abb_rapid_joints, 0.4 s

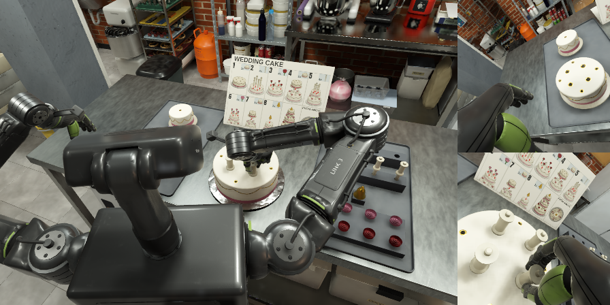R joints 112 42 -109 133 66 -94 122, 411 -175 131, 2 1 -100, 85 -53 1, 18, tips 16 28 124, 24 62 125, 6 61 125, -10 43 56, -22 42 51. L joints 97 77 -69 115 81 -86 37, 442 348 251, -1 0 -100, -100 1 1, 96, tips 15 12 123, 21 -106 124, 4 -106 125, -13 -107 122, -28 -104 102. Torso joints 445. Base. Camera -220 -146 826, 71 5 -70, 1 -100 -7
T_ROB_R: MoveAbsJ [112.4,42.5,-109.4,132.8,66.4,-94.5,121.6], vmax, fine, tool0;
T_ROB_R: g_MoveTo 18.4;
T_ROB_R: Set_thumb [15.8,28.4,124.3];
T_ROB_R: Set_index [23.9,62.3,124.9];
T_ROB_R: Set_middle [5.6,61.3,124.9];
T_ROB_R: Set_ring [-9.9,43.1,55.9];
T_ROB_R: Set_little [-21.9,41.6,50.7];
T_ROB_L: MoveAbsJ [97.3,77.0,-68.8,115.3,81.2,-86.0,37.2], vmax, fine, tool0;
T_ROB_L: g_MoveTo 96.0;
T_ROB_L: Set_thumb [15.1,12.0,123.1];
T_ROB_L: Set_index [21.1,-105.6,124.2];
T_ROB_L: Set_middle [4.0,-106.2,125.3];
T_ROB_L: Set_ring [-12.5,-106.9,121.5];
T_ROB_L: Set_little [-28.1,-104.4,102.2];
Set_torso [444.7];
Set_base [0.0,0.0,0.0];

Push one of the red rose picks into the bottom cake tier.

T_ROB_R: g_MoveTo 42.2;
T_ROB_R: Set_thumb [14.8,18.0,124.3];
T_ROB_R: Set_index [23.9,75.0,125.0];
T_ROB_R: Set_middle [5.6,74.5,124.9];
T_ROB_R: Set_ring [-9.9,41.1,61.0];
T_ROB_R: Set_little [-21.0,39.3,55.9];
T_ROB_L: MoveAbsJ [97.3,77.0,-68.7,115.4,81.2,-86.0,37.1], vmax, fine, tool0;
